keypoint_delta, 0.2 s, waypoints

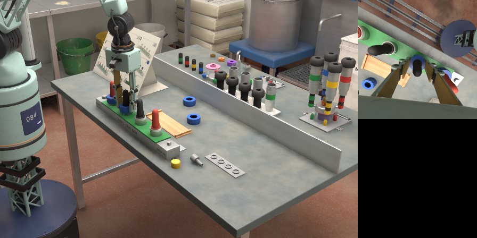R -222 845 1713, 0 100 0, -83 0 56, 54. Base. Camera 939, 0 47 88, 100 0 0

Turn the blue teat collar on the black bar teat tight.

R500499500512500491490500509 B500500500
